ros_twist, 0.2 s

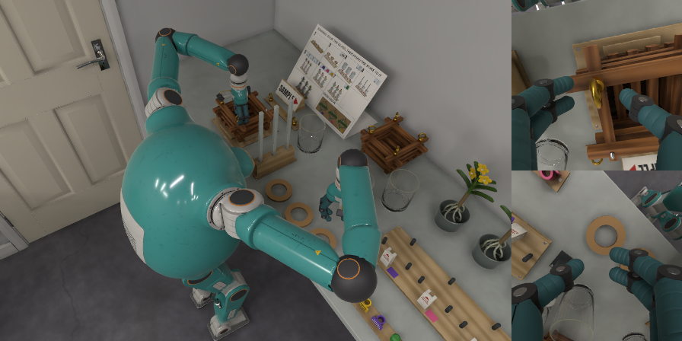R 305 -313 206, -1 -1 -100, -70 71 0, 25, tips 0 -22 146, 12 21 147, -12 20 146. L 315 261 138, 0 0 -100, 23 97 0, 47, tips 0 33 146, 12 -31 146, -12 -31 147. Base. Camera -232 -705 1178, 34 53 -78, 85 -53 1

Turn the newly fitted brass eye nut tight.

right_twist: {linear: {x: 0.000, y: 0.000, z: 0.000}, angular: {x: 0.00, y: 0.00, z: 0.00}}
right_gripper: {position: 0.025}
right_thumb: {thumb_x: 0.000, thumb_y: 0.000, thumb_z: 0.000}
right_index: {index_x: 0.000, index_y: 0.000, index_z: 0.000}
right_middle: {middle_x: 0.000, middle_y: 0.000, middle_z: 0.000}
left_twist: {linear: {x: 0.000, y: 0.000, z: 0.000}, angular: {x: 0.00, y: 0.00, z: 0.00}}
left_gripper: {position: 0.027}
left_thumb: {thumb_x: 0.000, thumb_y: -0.085, thumb_z: -0.003}
left_index: {index_x: 0.000, index_y: 0.064, index_z: -0.003}
left_middle: {middle_x: 0.000, middle_y: 0.000, middle_z: 0.000}
cmd_vel: {linear: {x: 0.000, y: 0.000}, angular: {z: 0.00}}
